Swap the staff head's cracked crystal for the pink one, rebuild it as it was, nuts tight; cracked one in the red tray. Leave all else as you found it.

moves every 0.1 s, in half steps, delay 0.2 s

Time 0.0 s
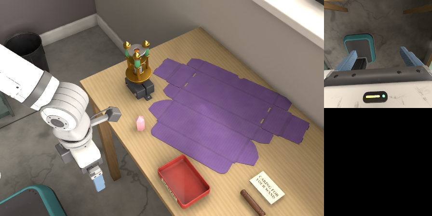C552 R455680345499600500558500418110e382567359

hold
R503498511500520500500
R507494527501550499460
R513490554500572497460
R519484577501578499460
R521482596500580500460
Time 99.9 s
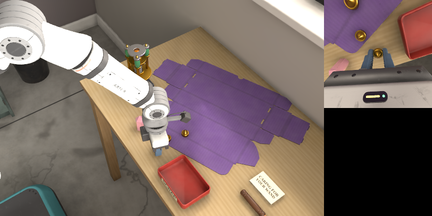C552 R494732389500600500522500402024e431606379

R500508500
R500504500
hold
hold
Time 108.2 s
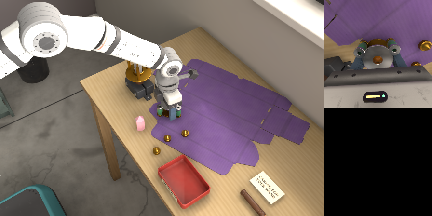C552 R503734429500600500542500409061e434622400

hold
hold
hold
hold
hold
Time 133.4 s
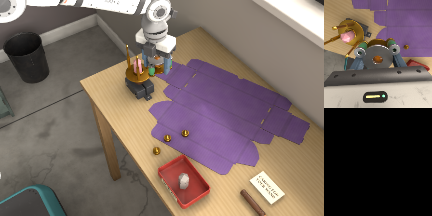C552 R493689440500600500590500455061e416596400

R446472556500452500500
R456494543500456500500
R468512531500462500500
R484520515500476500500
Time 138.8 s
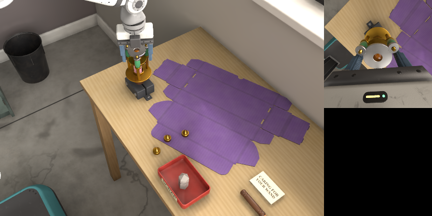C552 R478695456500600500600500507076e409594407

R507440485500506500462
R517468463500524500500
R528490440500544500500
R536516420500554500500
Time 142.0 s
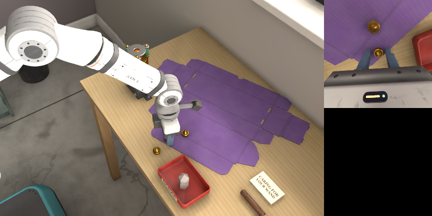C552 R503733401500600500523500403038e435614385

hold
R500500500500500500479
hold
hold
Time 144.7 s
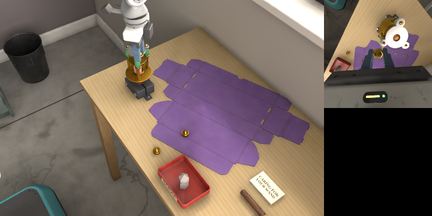C552 R480682444500600500514500599024e407588400

R499518501500464500500
hold
hold
R500500500
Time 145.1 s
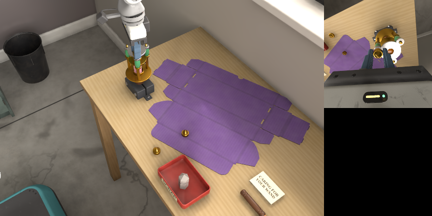C552 R478685448500600500467500594024e407589402

hold
R500502500
R499504499
R499508499
R499510499
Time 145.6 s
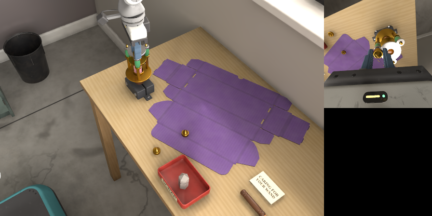C552 R479685448500600500466500594024e407589402

R500508500
hold
hold
hold
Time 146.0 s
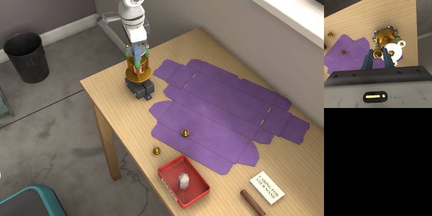C552 R478687448500600500466500594024e407589403

R501500499501546499500
R501500499501592499500
R501500499500616500500
R501500499501620501500
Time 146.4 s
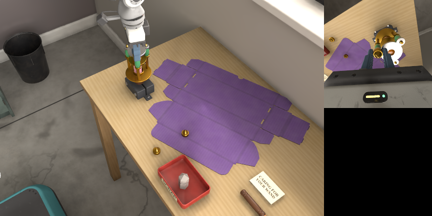C552 R478687448500600500496500600024e407589403

R501500499501620501500
R500500497501620501500
R501500496500620500500
R501500496500620500500
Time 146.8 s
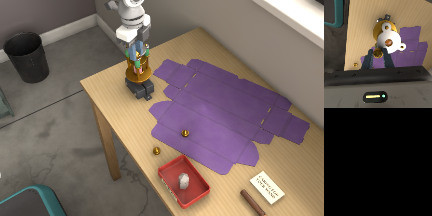C552 R478687448500600500571500571024e407589403

R501500496501620501500
R500500494501620501500
R499500496501620501500
R499500496500620500500
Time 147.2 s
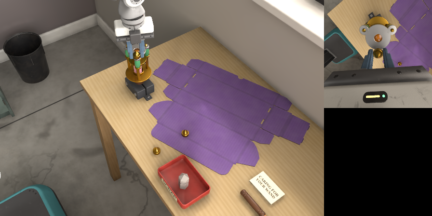C552 R479687449500600500600500495024e408589403

R499500496500620500500
R499500496501620501500
R499500496501620501500
R497500497501620501500
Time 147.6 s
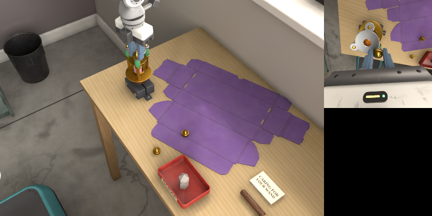C552 R479687448501600500571500430024e407589403

R497500497501620501500
R497500497503620503500
R497500497503620503500
R496500499501620501500
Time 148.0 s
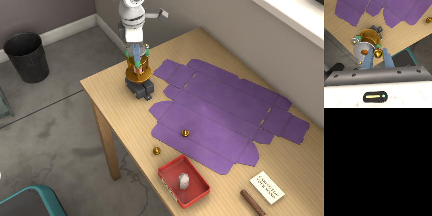C552 R479687448501600500485500401024e407590403

R496500499501620501500
R496500499501620501500
R497500500503618500500
R497500500503618500500
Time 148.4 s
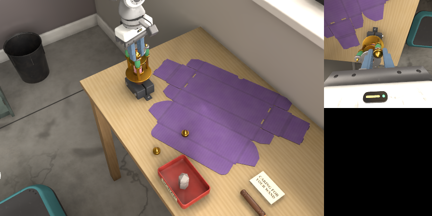C552 R479687448500600500423500436024e408590403

R497500500503620500500
R497500500501620501500
R499500501501618501500
R500500500501610501500
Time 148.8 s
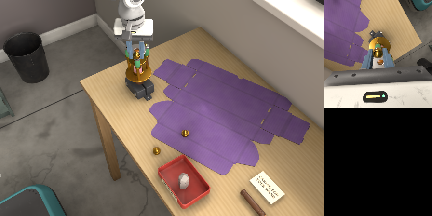C552 R478687448500600500403500525024e407589403

R500500500501572501500
R500500500501530501500
hold
hold
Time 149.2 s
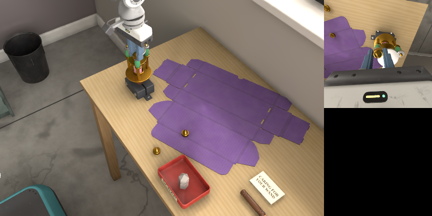C552 R478687448500600500429500570024e407589403

R500500500500454500514
R500500500500408500508
R500500500500382500500
R500500500500382500500
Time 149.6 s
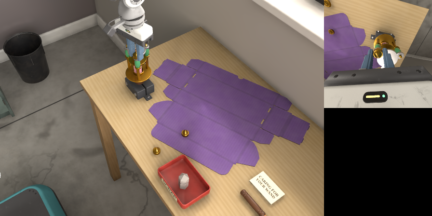C552 R478687448500600500416500555026e407589403

R500500500500382500500
R500500500500382500500
R500500500500382500500
R500498500500382500500
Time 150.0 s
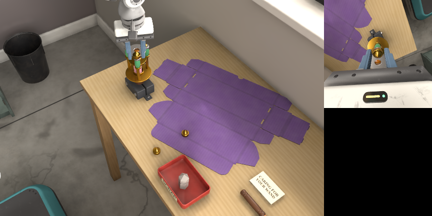C552 R478687448500600500403500475032e408590403

R499498499499382499500
R499500499499380499500
R500500500499380499500
R500500500500382500500
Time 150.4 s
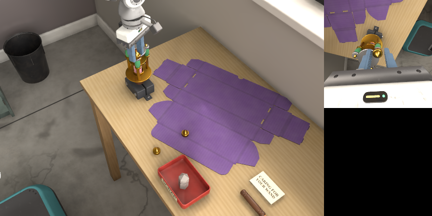C552 R478687448500600500453500412032e407589403

R500500500500382500500
R500500500500382500500
R500500500499382499500
R500500500499382499500
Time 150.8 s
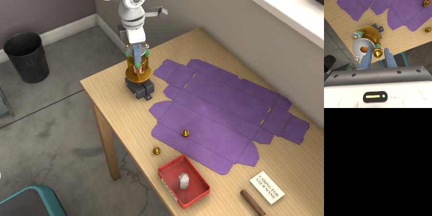C552 R478687448500600501544501410032e408589403

R499498499499382499500
R500498500499382499500
R500500500499382499500
R500500500500382500500
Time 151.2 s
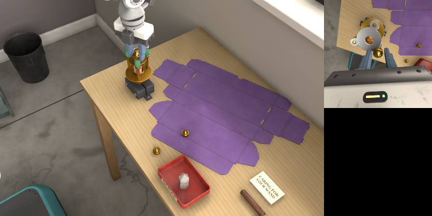C552 R478687448500600500596500472032e407589403

R499500499500382500500
R500498500499382499500
R500498500499382499500
R500500500499382499500
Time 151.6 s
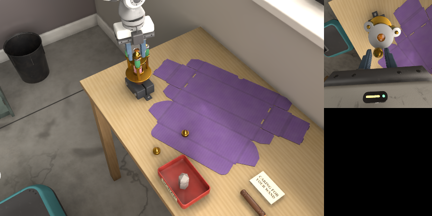C552 R478688448500600500590500543032e408589403

R500500497500382500500
R500500500500380500500
R500498500499382499500
R500500500499396499485
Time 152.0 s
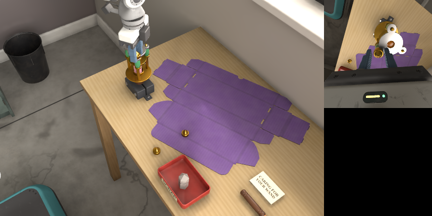C552 R478687448500600500529500596032e408589403

R500500500500474500500
R500500500501560501500
R500500500501608501500
R499498499500618500500
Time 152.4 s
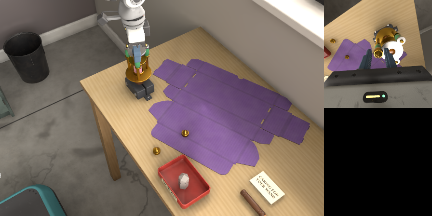C552 R479688448500600500496500600024e408590403

R499498499500618500500
R499498499500618500500
R499498499501618501504
R499498499501620501500
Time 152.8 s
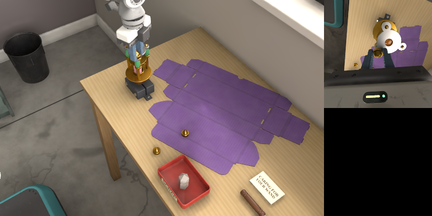C552 R479688448500600500563500577024e408590403

R499498499501620501500
R499498499500618500500
R499498499501618501500
R499498499501618501500
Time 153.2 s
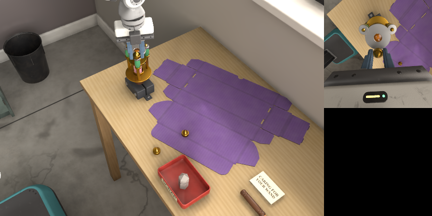C552 R479688448500600500600500494024e407589403

R499498499501618501500
R499498499501618501500
R499498499501618501500
R499498499501618501500
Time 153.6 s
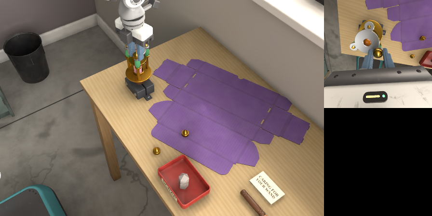C552 R479688448500600500571500429024e407589403

R499498499501620501500
R499498499503620500500
R499498499503618500500
R499498499503618500500
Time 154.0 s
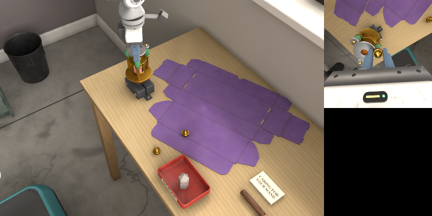C552 R479688448500600499495499400024e408590403

R499498499503618500500
R499498499503618500500
R499498499503618500500
R499498499501618501500
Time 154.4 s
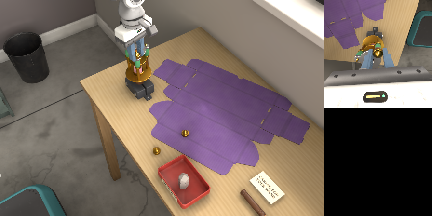C552 R479688448500600500423500436024e408590403

R499498499501620501500
R499498499501620501500
R499498499501618501500
R499498499501610501500
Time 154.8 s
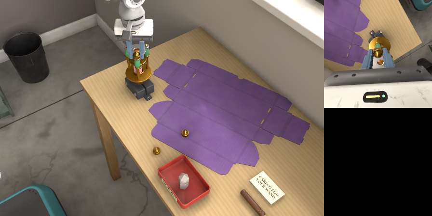C552 R479688448500600500403500525024e408590403

R499498499500572500500
R499498499500530500500
hold
hold
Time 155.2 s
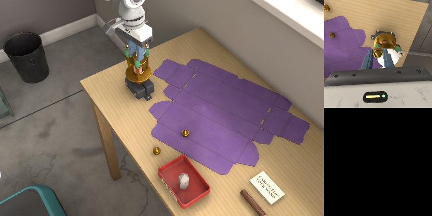C552 R479688448500600500429500571024e408590403

R499498499500452500514
R499498499500406500508
R499498499500382500500
R499500499500382500500
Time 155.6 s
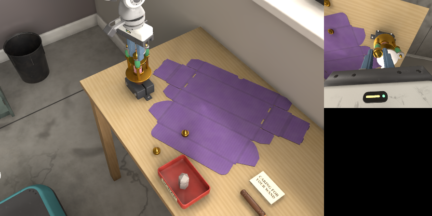C552 R479688448500600500417500555024e408590403

R500500500499382499500
R500500500499382499500
R500498500500380500500
R500500500500380500500
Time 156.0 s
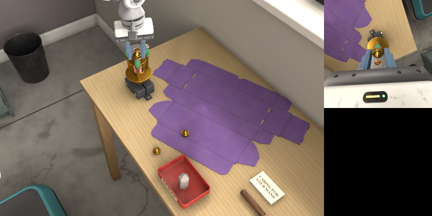C552 R478688448500600500403500475032e408589403

R501500499499382499500
R500500500499382499500
R500498500500382500500
R500500500500382500500
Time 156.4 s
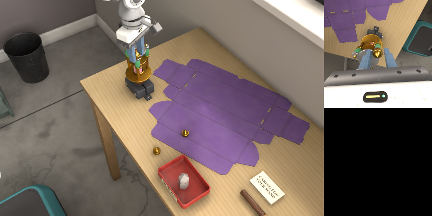C552 R479688448500600500463500407032e407589403

R499500499499382499500
R499500499499382499500
R500498500499382499500
R500500500499382499500
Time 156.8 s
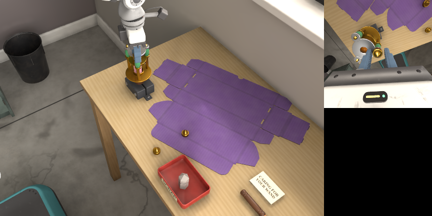C552 R478688448500600500534500406032e408589403

R500500500499382499500
R500500500499382499500
R500498500500382500500
R500500500500382500500
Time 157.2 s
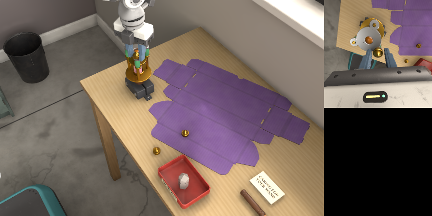C552 R478688448500600500593500462032e407589403

R500500500499382499500
R500500500499382499500
R499498499499380499500
R499498499499382499500
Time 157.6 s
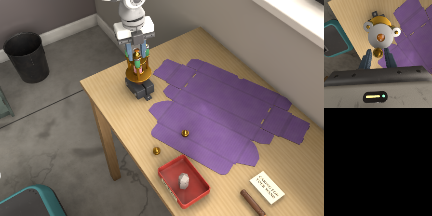C552 R479688448500600500585500552032e408590403

R500500500499382499500
R500500500500382500500
R500500500500382500500
R500498500499396499485
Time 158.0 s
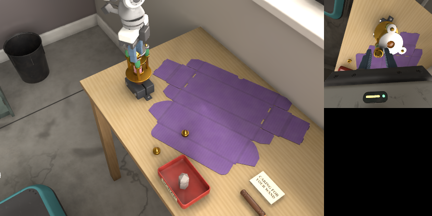C552 R479688448500600500529500596032e407589403

R500500500499474499500
R500500500500560500500
R499500499501608501500
R499500499501618501500
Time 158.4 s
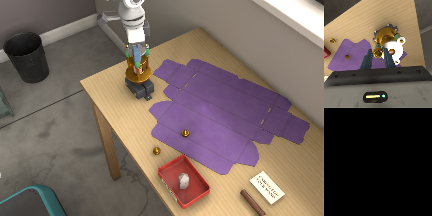C552 R479688448500600500487500599024e408590403

R500500497501620501500
R500500497501620501500
R500500497501618501504
R500500497501618501500
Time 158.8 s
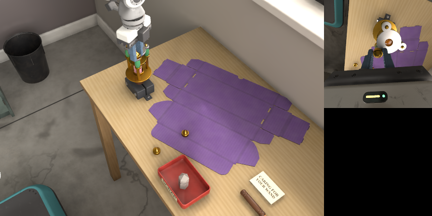C552 R479688448500600500571500570024e408590403

R500500497500620500500
R500500497500620500500
R500500497501618501500
R499500499501618501500
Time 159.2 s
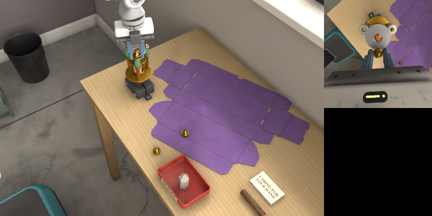C552 R479688448500600500600500494024e408590403

R499500499501620501500
R499500499501620501500
R499500499501618501500
R499500499501618501500
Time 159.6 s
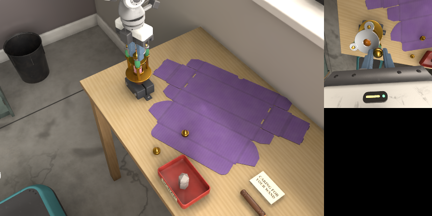C552 R479688448500600500571500429024e408590403

R499500499501618501500
R499500499501618501500
R499500499503618500500
R499500499503618500500
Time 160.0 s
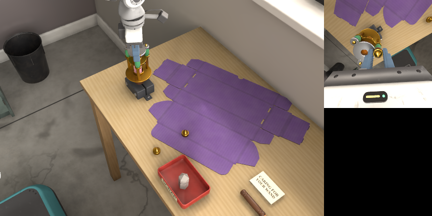C552 R479688448500600499495499400024e408590403

R499500499503620500500
R499500499503620500500
R499500499503618500500
R499500499501618501500
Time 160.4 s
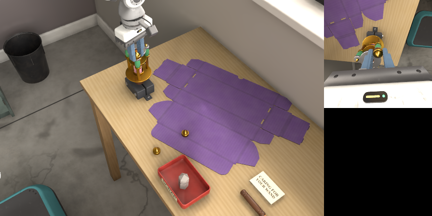C552 R479688448500600500416500445024e408590403

R499500499501618501500
R499500499501618501500
R499500499501618501500
R499500499501612501500
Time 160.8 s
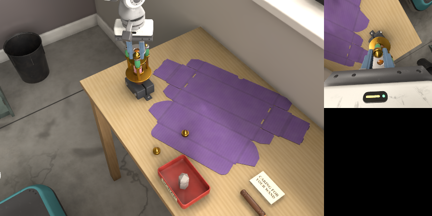C552 R479688448500600500401500514024e408590403

R499500499501574501500
hold
hold
hold
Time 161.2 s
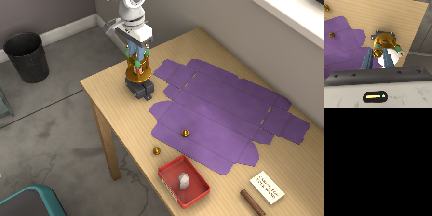C552 R479688448500600500429500570024e408590403

R499500499500454500514
R499500499500406500508
R499500499500382500500
R500498500500380500500
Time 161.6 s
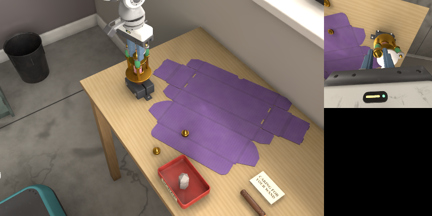C552 R479688448500600500417500556024e408590403

R500498500499380499500
R500500500499382499500
R500500500500382500500
R500500500500382500500
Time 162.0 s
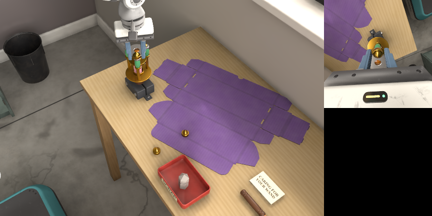C552 R478688448500600500406500465032e408589403

R501500499499382499500
R499498499499382499500
R500498500500382500500
R500500500500382500500
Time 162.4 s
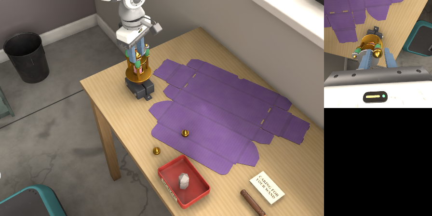C552 R479688448500600500453500412032e408590403

R500500500499382499500
R500500500499380499500
R500498500499382499500
R500500500499382499500
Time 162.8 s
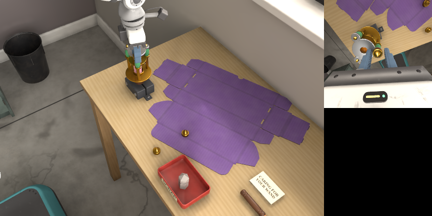C552 R478688448500600500544500410032e408590403

R499500499499382499500
R499500499500382500500
R500498500500382500500
R500500500499382499500
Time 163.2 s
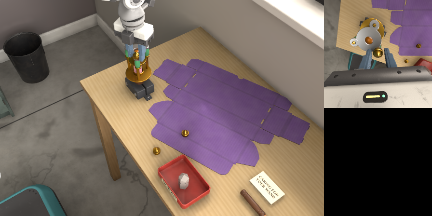C552 R478688448500600500593500462032e408589403

R500500500499380499500
R500500500499382499500
R500498500499382499500
R500500500499382499500
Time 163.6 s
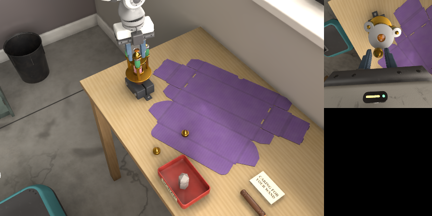C552 R479688448500600500585500552032e408590403

R500500500499382499500
R500500500500382500500
R499498499500382500500
R499498499500396500485
